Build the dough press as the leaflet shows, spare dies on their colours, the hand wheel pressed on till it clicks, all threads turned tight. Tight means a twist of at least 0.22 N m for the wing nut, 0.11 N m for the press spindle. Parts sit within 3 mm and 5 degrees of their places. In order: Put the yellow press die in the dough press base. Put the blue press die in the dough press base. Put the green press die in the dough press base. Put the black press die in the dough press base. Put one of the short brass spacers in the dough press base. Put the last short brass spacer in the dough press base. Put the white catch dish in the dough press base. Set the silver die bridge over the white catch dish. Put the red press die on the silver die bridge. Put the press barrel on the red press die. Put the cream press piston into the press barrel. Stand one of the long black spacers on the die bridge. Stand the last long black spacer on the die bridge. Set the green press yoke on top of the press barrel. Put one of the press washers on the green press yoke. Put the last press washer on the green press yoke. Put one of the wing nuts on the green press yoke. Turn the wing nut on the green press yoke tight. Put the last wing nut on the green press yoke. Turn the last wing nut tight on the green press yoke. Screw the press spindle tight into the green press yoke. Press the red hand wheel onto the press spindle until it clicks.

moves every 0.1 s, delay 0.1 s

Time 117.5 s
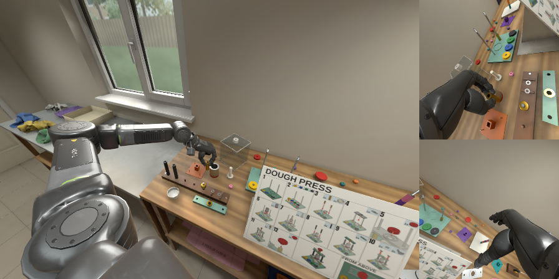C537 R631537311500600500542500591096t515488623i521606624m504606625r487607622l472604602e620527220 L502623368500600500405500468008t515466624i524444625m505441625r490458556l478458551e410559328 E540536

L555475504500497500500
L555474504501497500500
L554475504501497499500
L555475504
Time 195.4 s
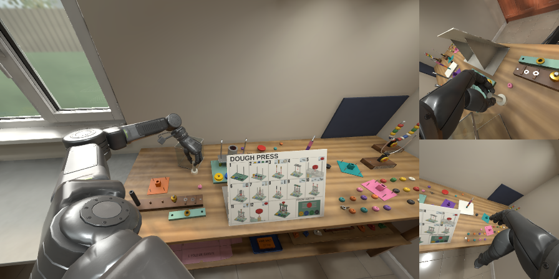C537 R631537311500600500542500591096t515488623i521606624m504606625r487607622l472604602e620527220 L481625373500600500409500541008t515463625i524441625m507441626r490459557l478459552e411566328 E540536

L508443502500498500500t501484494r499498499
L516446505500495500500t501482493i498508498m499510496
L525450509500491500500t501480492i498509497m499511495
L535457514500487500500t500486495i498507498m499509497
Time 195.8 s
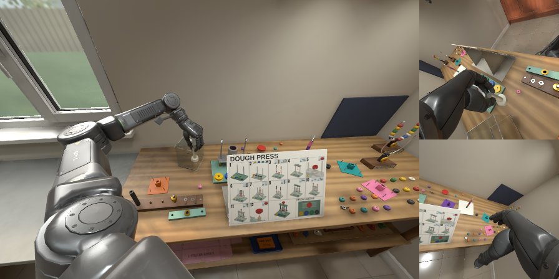C537 R631537311500600500542500591096t515488623i521606624m504606625r487607622l472604602e620527221 L484603374500600501408500539007t516463625i524441625m506441626r490457556l478458551e413562330 E540536

L543466517500484500500
L547474519500482500500t501485494i499508497m500509496
L550480519500480500500t501483493i499509497m500510495
L551484520500480500500t501481493e537495516
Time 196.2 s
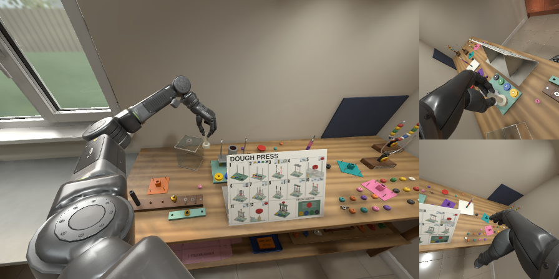C537 R631537311500600500542500591096t515488623i521606624m504606625r487607622l472604602e620527220 L500588381500600500402500519007t515463625i524441625m506441626r490457556l478458551e425563337 E540536

L552487520501480500500t501479492i498509497m500510495
L551495520501480500500
L549508519501481500500t501480492
L540524516501484500500
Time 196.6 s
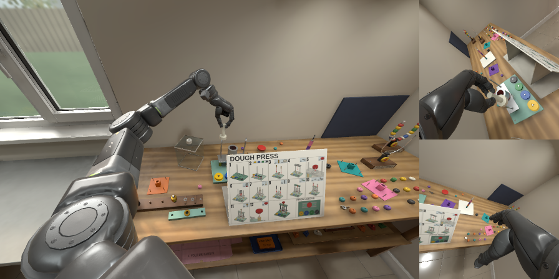C537 R631536311501600500542500591096t515488623i521606624m504606625r487607622l472604602e619527220 L521583390500600499400500491007t515463624i524441625m506441626r490457556l478458551e441561344 E540536

L528539511501489500500
L515543506501494499500
L505537502
L500523500501499500500
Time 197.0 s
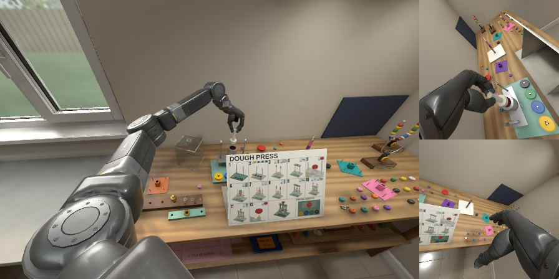C537 R631537311500600500542500591096t515488623i521606624m504606625r487607622l472604602e619527220 L532594395499600499403499475007t515463624i524441625m506441626r490457556l478458551e449566345 E540536

L499510498t500486496i498506498m499508497
Lm499508496
Lt500486495
hold
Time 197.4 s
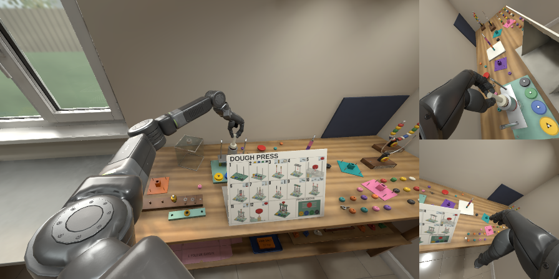C537 R631536311500600500542500591096t515488623i521606624m504606625r487607622l472604602e619527220 L533603395500600500404500474007t515463625i524441625m506441626r490457556l478458551e449568345 E540536

L499499499500500499500
L498499499500500498500
L497499498501500497500
L498500498501500497500
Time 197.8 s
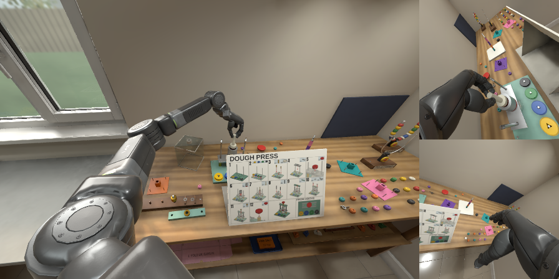C537 R631536311500600500542500591096t515488623i521606624m504606625r487607622l472604602e619527220 L533603395501600500404501474007t515463625i523441625m505442625r490457556l478458551e448569344 E540536

L499501498
L500502499
L500503499
L500503499
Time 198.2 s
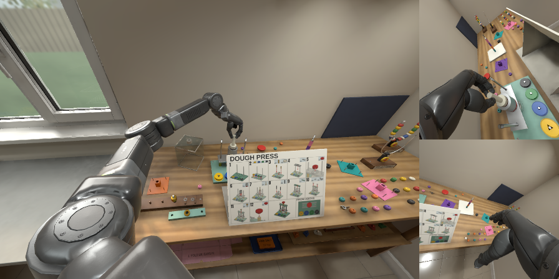C537 R631536311500600500542500591096t515488623i521606624m504606625r487607622l472604602e619527220 L533604395504600501404504474007t515463625i523441625m505442625r490457556l478458551e447570344 E540536

L500503499
L500503498
L500503498
hold
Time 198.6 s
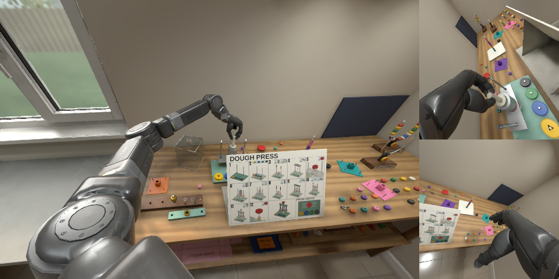C537 R631536311500600500542500591096t515488623i521606624m504606625r487607622l472604602e619527220 L533606395504600501404504474007t515463625i523441625m505442625r490457556l478458551e447571344 E540536

L500500499
hold
hold
hold
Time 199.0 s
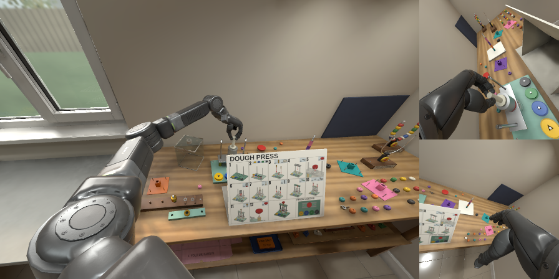C537 R631536311500600500542500591096t515488623i521606624m504606625r487607622l472604602e619527220 L533606395504600501404504474007t515463625i523441625m505442625r490457556l478458551e447571344 E540536

L500507498
L500517498e499504499
L500525498t499486495m501507497
L499526499
L500521498
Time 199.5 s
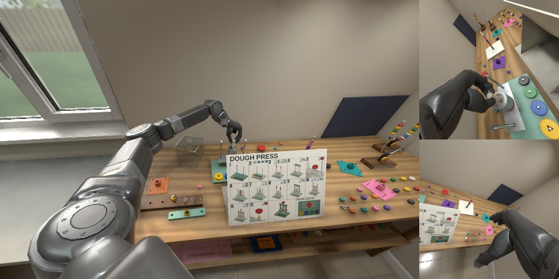C537 R631536311500600500542500591096t515488623i521606624m504606625r487607622l472604602e619527220 L533613395503600501404504474007t515463625i523441625m506441625r490457556l478458551e446572343 E540536

L500513498
L500505498
hold
hold
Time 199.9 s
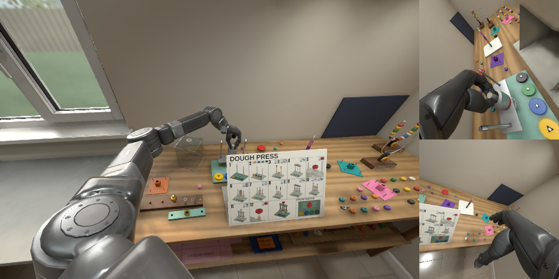C537 R631536311500600500542500591096t515488623i521606624m504606625r487607622l472604602e619527220 L533619395504600501404504474008t514464624i523441625m507441626r490457556l478458551e446575343 E540536

L500499499t500493498i500503499m499504498
Lt501500500i500501500m500501500
Lt500501500i500499500m500499500
Lt500501500i499498500m501498500
Lt500502500i500497500m500497500
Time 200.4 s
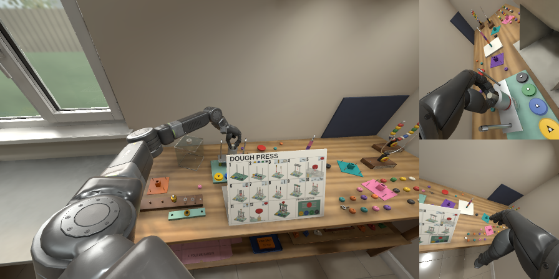C537 R631536311500600500542500591096t515488623i521606624m504606625r487607622l472604602e619527220 L533619395504600501404504473011t515466625i524440625m507440626r490457556l478458551e446575343 E540536

Lt500502500i500497500m500497500
Lt500509500i500492500m500493500r500501504l500501503
L500497498i500494500
L500488498t500505500i500497500r500502507l501502506
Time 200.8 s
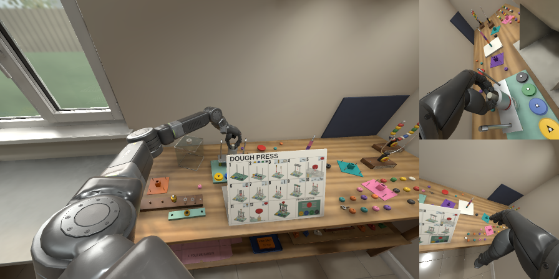C537 R631536311500600500542500591096t515488623i521606624m504606625r487607622l472604602e619527220 L533620395504600501404504474022t515471625i524434625m507434626r490458558l478459552e446575343 E540536

L502477497
L508464492500498500500r500499503l500500503
L515458485500497501500m499500499r500500502l500500502
L526459476500495501500r500500502
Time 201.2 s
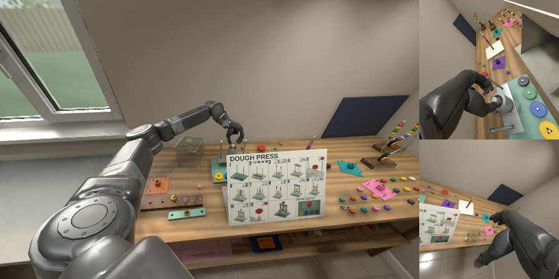C537 R631536311500600500542500591096t515488623i521606624m504606625r487607622l472604602e619527220 L535610393504600501404504472027t515474625i524432625m507432626r490459563l478460557e446573343 E540536

L533466470500493501500e517486505
L538471466500492501500l501500501e521486505
L539473465500491501500r500501501e525488504
L539475465499492501500e529489503
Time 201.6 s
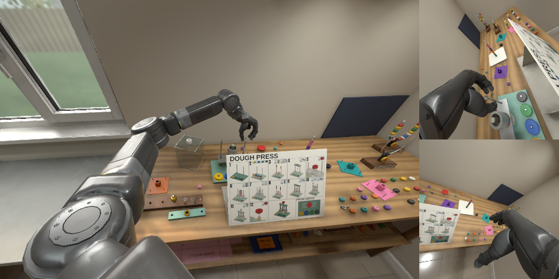C537 R631536311500600500542500591096t515488623i521606624m504606625r487607622l472604602e619527220 L548596382502600501407502463027t515474625i524432625m506432625r490459565l479461559e452567345 E540536

L539474465499492500500
L539474465500491500500
L538475465500491501500
L537475465500492501500
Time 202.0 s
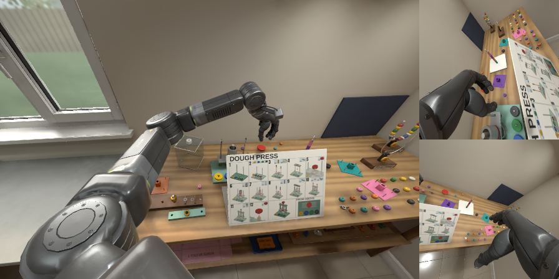C537 R631537311500600500542500591096t515488623i521606624m504606625r487607622l472604602e619527220 L563587368501600501412501452027t515474625i524432625m506432625r490460566l479461559e465562346 E540536

L534476468500493501500
L527481475500494500500
L520486481500495500500e523486495
L509493490e511492497
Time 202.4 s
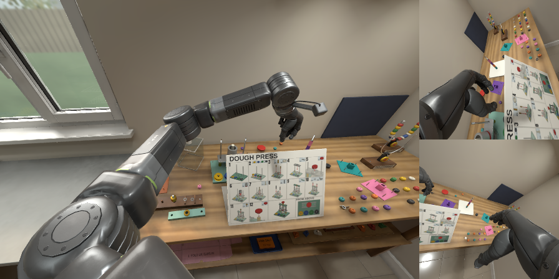C537 R631537311500600500542500591096t515488623i521606624m504606625r487607622l472604602e619527220 L576579357500600501417500444027t515474625i524432625m506432625r490460566l479461559e480556345 E540536

hold
hold
hold
hold
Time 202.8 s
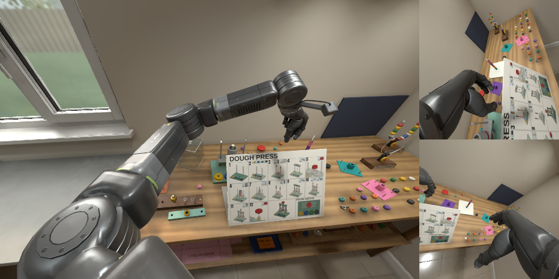C537 R631537311500600500542500591096t515488623i521606624m504606625r487607622l472604602e619527220 L578578356500600501418500443027t515474625i524432625m506432625r490460566l479461559e483554344 E540536

hold
hold
R499499498
hold
L499499500
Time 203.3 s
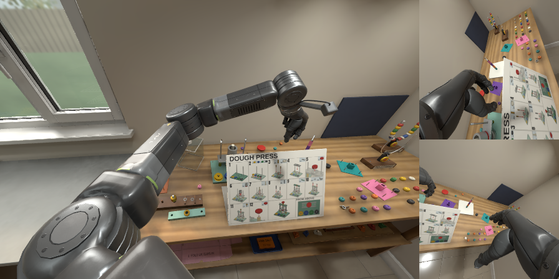C537 R631537311500600500542500591096t515488623i521606624m504606625r487607622l472604602e619527220 L578578356500600500418500443027t515474625i524432625m506432625r490460566l479461559e483554344 E540536

hold
hold
hold
B500501503
R499498499 B499503510
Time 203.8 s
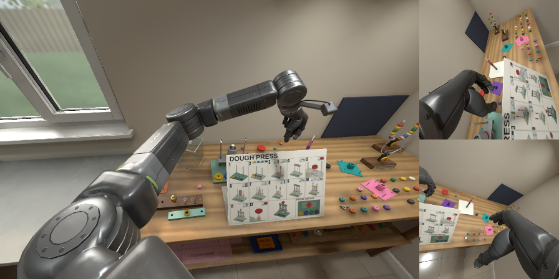C537 R631537311500600500542500591096t515488623i521606624m504606625r487607622l472604602e619527220 L578578356500600500418500443027t515474625i524432625m506432625r490460566l479461559e483554344 E540536

B497505522
L497499500 B496508534
B495510544
B494513553
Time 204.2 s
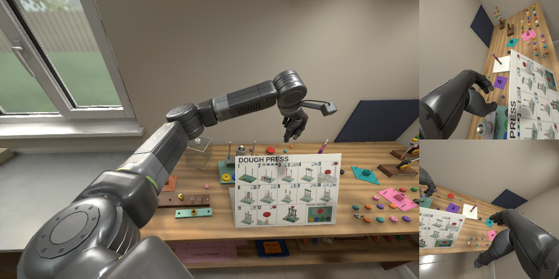C537 R631537311500600500542500591096t515488623i521606624m504606625r487607622l472604602e619527218 L578578356500600501418500443027t515474625i524432625m506432625r490460566l479461559e484554344 E540536

B493515562
B492517570
B491517575
B491518577
